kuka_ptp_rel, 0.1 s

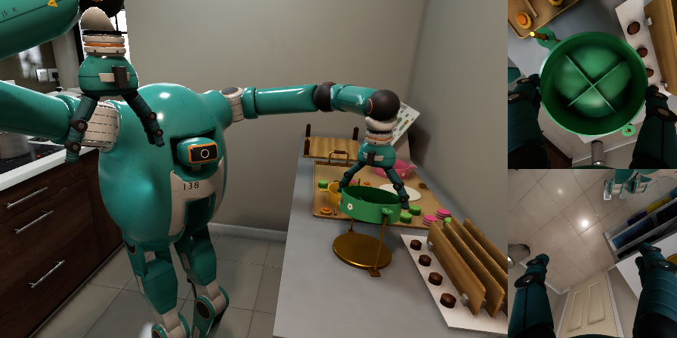R joints 109 95 -56 119 129 -113 -31, 288 -301 357, 0 0 -100, 0 100 0, 126, tips 0 -75 146, 12 74 147, -12 74 147. L joints 97 52 -73 75 -87 96 43, 559 215 173, 2 8 -100, 100 0 2, 126, tips 0 83 141, 12 -78 144, -12 -79 143. Torso joints 481. Base. Camera 801 -537 519, -61 71 -36, 75 66 3

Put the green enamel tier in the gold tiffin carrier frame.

L: PTP_REL {A1 0.00, A2 -0.07, A3 -0.01, A4 -0.06, A5 -0.02, A6 -0.01, A7 0.01}
